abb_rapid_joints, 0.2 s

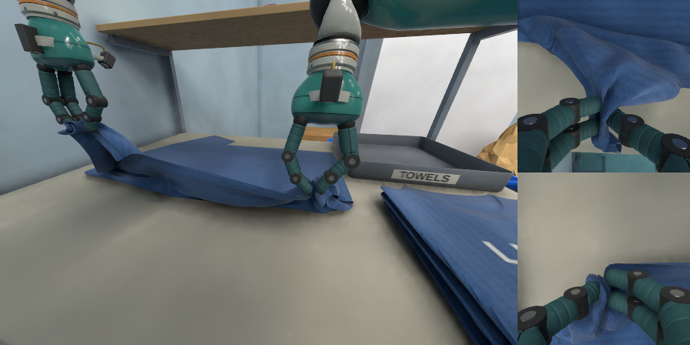R joints 96 34 -67 91 94 -96 -12, 429 -2 82, -24 1 -97, 2 100 1, 2, tips 0 -10 144, 12 10 145, -12 9 145. L joints 125 0 110 108 -102 -88 9, 424 406 152, -10 0 -99, 0 -100 0, 3, tips 0 10 143, 12 -10 145, -12 -10 145. Torso joints 424. Base. Head 14 26. Camera 191 23 209, 87 22 -43, 25 -97 0
T_ROB_R: MoveAbsJ [96.4,34.0,-66.6,91.1,94.4,-96.0,-11.8], vmax, fine, tool0;
T_ROB_R: g_MoveTo 2.3;
T_ROB_R: Set_thumb [0.0,-9.7,143.6];
T_ROB_R: Set_index [11.5,9.9,145.0];
T_ROB_R: Set_middle [-11.5,9.5,144.7];
T_ROB_L: MoveAbsJ [124.9,0.1,110.2,107.5,-102.3,-87.8,9.2], vmax, fine, tool0;
T_ROB_L: g_MoveTo 2.7;
T_ROB_L: Set_thumb [0.0,9.8,143.5];
T_ROB_L: Set_index [11.5,-9.8,144.9];
T_ROB_L: Set_middle [-11.5,-10.1,145.1];
Set_torso [424.4];
Set_base [0.0,0.0,0.0];
Set_head [14.3,25.7];

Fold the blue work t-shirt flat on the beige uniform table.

T_ROB_R: MoveAbsJ [96.2,35.3,-67.2,97.6,91.0,-94.3,-7.0], vmax, fine, tool0;
T_ROB_R: g_MoveTo 0.0;
T_ROB_R: Set_thumb [0.0,1.1,138.6];
T_ROB_R: Set_index [11.5,2.8,142.3];
T_ROB_R: Set_middle [-11.5,2.5,141.7];
T_ROB_L: MoveAbsJ [125.7,-0.8,110.5,115.9,-99.6,-86.3,2.0], vmax, fine, tool0;
T_ROB_L: g_MoveTo 0.0;
T_ROB_L: Set_thumb [0.0,-0.1,139.0];
T_ROB_L: Set_index [11.5,-2.2,141.9];
T_ROB_L: Set_middle [-11.5,-1.9,141.8];
Set_base [-0.1,0.0,0.0];
Set_head [14.1,25.7];
